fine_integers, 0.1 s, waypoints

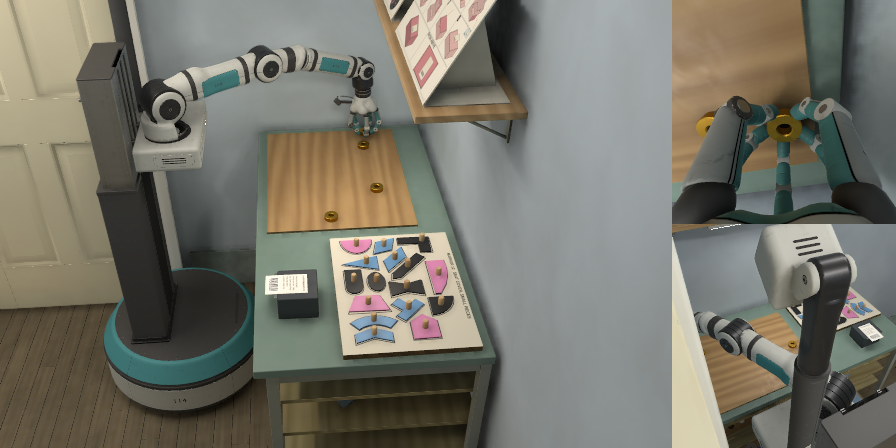R 732 347 30, 4 0 -100, 92 38 4, 36, tips 0 -24 146, 24 -7 146, 15 23 146, -17 22 146, -24 -8 146. Base. Camera 429 -1985 1353, 7 80 -60, 100 -9 -1
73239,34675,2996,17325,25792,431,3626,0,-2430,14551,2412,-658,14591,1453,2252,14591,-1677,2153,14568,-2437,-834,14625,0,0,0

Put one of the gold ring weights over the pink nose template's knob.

73267,34705,4458,17318,25781,454,2138,0,-450,13474,-579,204,12801,-111,-267,12796,250,-235,12870,560,182,12729,-5,38,1
